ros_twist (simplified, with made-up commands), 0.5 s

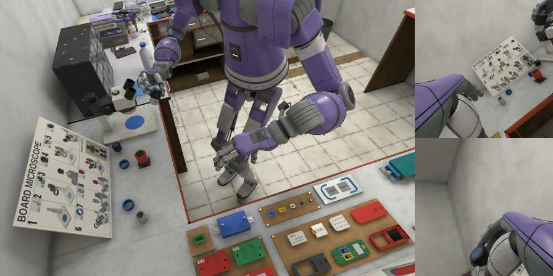R 367 -93 1068, 40 91 -13, 73 -23 65, 31, tips 16 22 124, 24 68 125, 7 67 125, -10 43 56. L 379 280 1014, 28 -20 -94, -77 54 -35, 96, tips 15 12 123, 21 -106 124, 4 -106 125, -13 -107 122. Base. Camera 682 523 1584, -42 -49 -77, -69 72 -8

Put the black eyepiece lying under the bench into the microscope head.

right_twist: {linear: {x: 0.000, y: 0.000, z: 0.000}, angular: {x: 0.00, y: 0.00, z: 0.00}}
right_gripper: {position: 0.016}
right_thumb: {thumb_x: 0.000, thumb_y: 0.000, thumb_z: 0.000}
right_index: {index_x: 0.000, index_y: 0.000, index_z: 0.000}
right_middle: {middle_x: 0.000, middle_y: 0.000, middle_z: 0.000}
right_ring: {ring_x: 0.000, ring_y: 0.000, ring_z: 0.000}
left_twist: {linear: {x: 0.000, y: 0.000, z: 0.000}, angular: {x: 0.00, y: 0.00, z: 0.00}}
left_gripper: {position: 0.096}
left_thumb: {thumb_x: 0.000, thumb_y: 0.000, thumb_z: 0.000}
left_index: {index_x: 0.000, index_y: 0.000, index_z: 0.000}
left_middle: {middle_x: 0.000, middle_y: 0.000, middle_z: 0.000}
left_ring: {ring_x: 0.000, ring_y: 0.000, ring_z: 0.000}
cmd_vel: {linear: {x: 0.009, y: -0.054}, angular: {z: -0.553}}
